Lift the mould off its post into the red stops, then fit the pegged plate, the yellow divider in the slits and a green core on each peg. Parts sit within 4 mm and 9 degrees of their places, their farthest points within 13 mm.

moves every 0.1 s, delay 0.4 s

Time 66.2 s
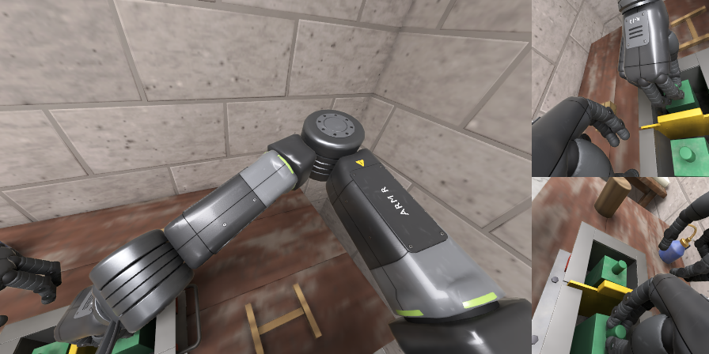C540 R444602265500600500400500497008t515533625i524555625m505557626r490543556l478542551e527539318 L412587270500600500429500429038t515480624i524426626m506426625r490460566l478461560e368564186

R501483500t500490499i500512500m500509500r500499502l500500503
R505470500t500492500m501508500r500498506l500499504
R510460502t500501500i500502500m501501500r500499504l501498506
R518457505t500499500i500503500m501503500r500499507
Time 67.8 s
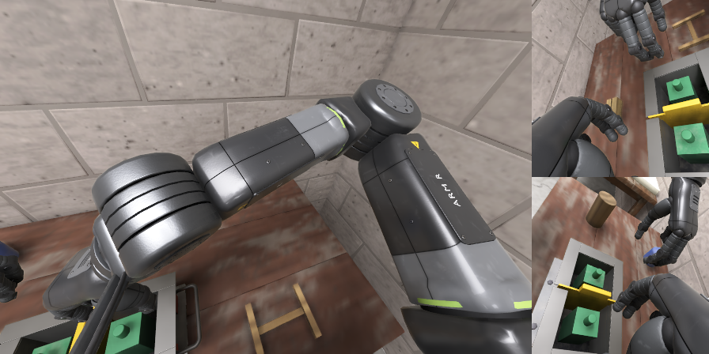C540 R453580269500600500400500497050t515515625i524579626m506580626r490540566l478540559e541527318 L405580267500600500430500429050t515485624i524421626m506421625r490460566l478461560e369560183

hold
hold
hold
hold
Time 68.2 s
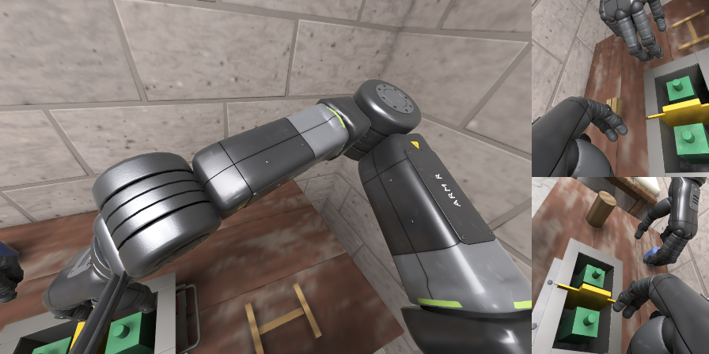C540 R453580269500600500400500497050t515515625i524579626m506580626r490540566l478540559e541527318 L405580267500600500429500429050t515485624i524421626m506421625r490460566l478461560e369560183

done
